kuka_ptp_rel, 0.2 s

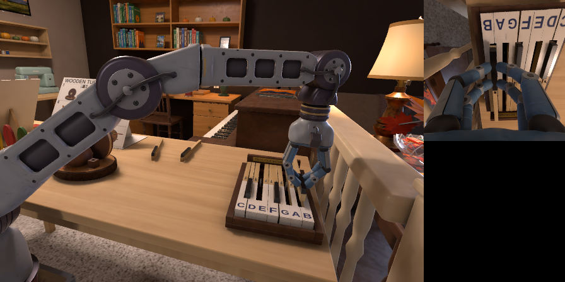R joints 64 46 44 1 90 -156, 623 -635 92, 2 1 -100, -3 100 1, 6, tips 18 -12 146, 18 10 146, -18 11 146, -18 -11 146. Torso joints 116. Camera 77 -564 344, 91 26 -31, 29 -96 3

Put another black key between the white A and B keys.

PTP_REL {A1 -0.02, A2 -0.27, A3 1.66, A4 0.00, A5 -1.39, A6 -0.02}
GRIP(0.0)
